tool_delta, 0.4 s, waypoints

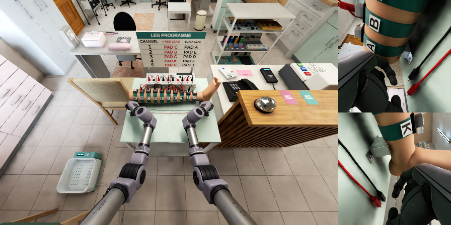R 286 708 420, 66 75 2, 18 -17 97, 8, tips 16 30 109, 22 63 110, 5 43 74, -11 40 66, -27 38 59. L -282 710 421, -66 76 0, 20 17 -97, 8, tips 15 -30 109, 22 -63 109, 5 -43 74, -11 -40 66, -27 -38 59. Base. Head 0 60. Camera 1570, 0 87 50, 100 0 0

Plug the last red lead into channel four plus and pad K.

R510502510493480499501t500500500i500499500m500500499r500500500l500500499 L509500511506479500501t500500500i500500500m500500500r500500500l500499499 E501500
